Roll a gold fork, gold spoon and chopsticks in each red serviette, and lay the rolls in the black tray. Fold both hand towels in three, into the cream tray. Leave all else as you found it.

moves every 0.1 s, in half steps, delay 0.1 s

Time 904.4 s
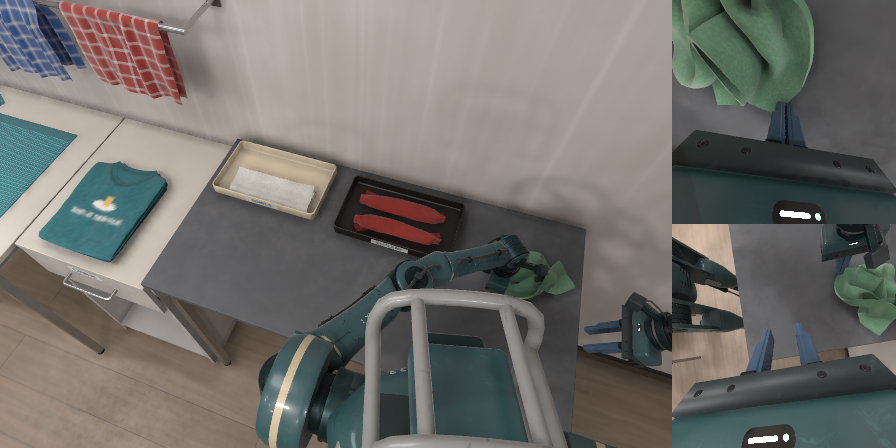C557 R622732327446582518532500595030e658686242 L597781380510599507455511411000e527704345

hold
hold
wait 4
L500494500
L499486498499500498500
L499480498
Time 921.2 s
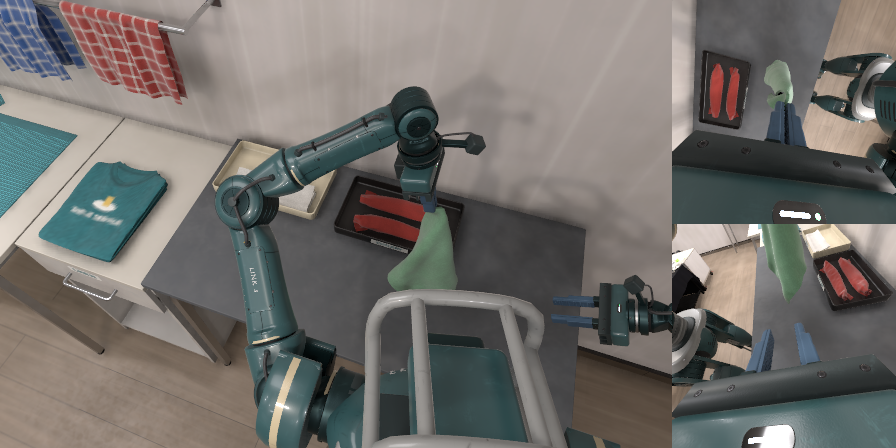C557 R602720339416547529532499595030e658686249 L536669368524597491471499404003e456647356

L500500500493468503500
L500500500491468504500
L500500500491468504500
L500500500493468503500e499486492
L500500500493466505500
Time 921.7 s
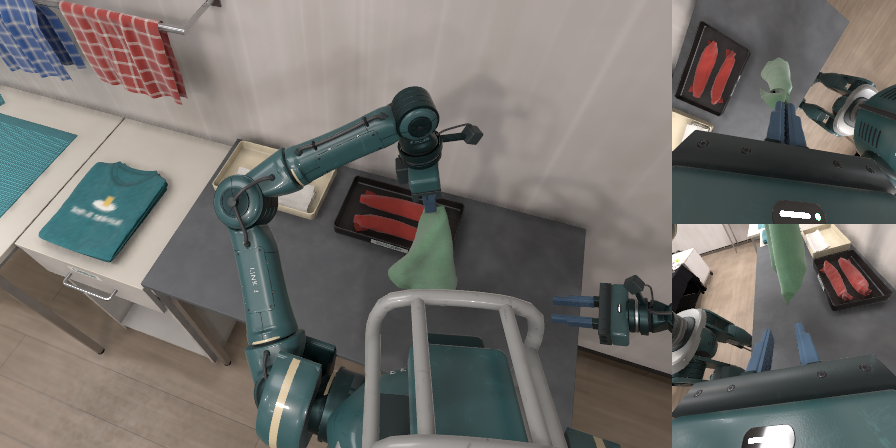C557 R602720339416547529532499595030e658686249 L536669368524597491498492400003e456646355

R500500500 L500498500493466505500
L500500500493466503500
L500500500493466503500
L500500500491466504500
L500500500491466504500
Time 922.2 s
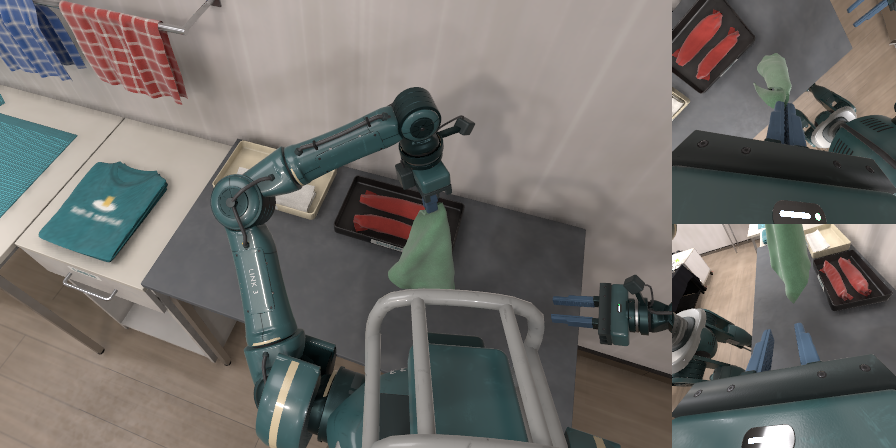C557 R602720339416547529532499595030e658686249 L536669368523597492530486406003e455644353

L500500500493466505500e501486491
L500500500493466505500
L502498499493466503500
L500500500493466503500
L500500500493466503500
